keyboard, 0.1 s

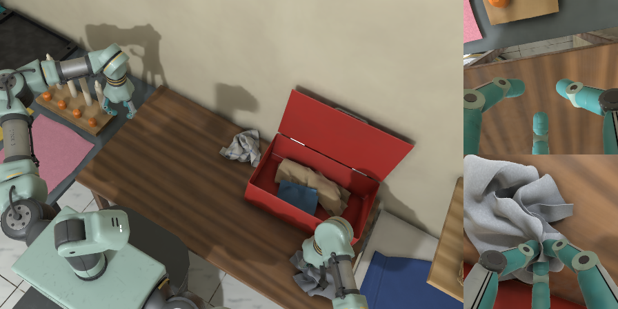R 351 1176 352, 0 100 0, -86 0 50, 3, tips 0 -9 148, 9 4 149, -8 5 149. L -254 1125 835, 0 100 0, 18 0 98, 40, tips 0 28 147, 24 -14 146, -24 -14 147. Base. Camera 1232, 9 85 52, 99 -10 0

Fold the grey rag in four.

R> a1 r7 z35
